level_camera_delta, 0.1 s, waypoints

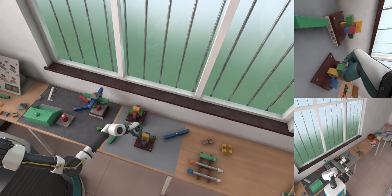R -2 1155 632, 64 74 -21, 31 1 95, 10, tips 15 28 124, 15 62 126, 7 45 63, -10 43 56, -22 41 51. Base. Camera 1228, 3 77 64, 100 -4 0

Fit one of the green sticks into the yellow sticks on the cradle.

R501504500501501501490t501513497i502487496m500500500r500500500l501499500 B500500500
